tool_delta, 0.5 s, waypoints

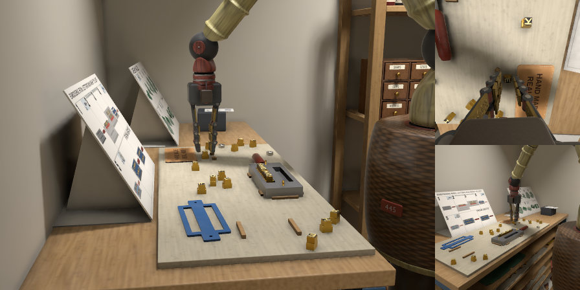R -39 303 1331, 0 100 0, -98 0 -18, 26. Base. Camera 1197, 0 22 97, 100 1 0

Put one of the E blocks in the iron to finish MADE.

R500500507500500500485 B500500500
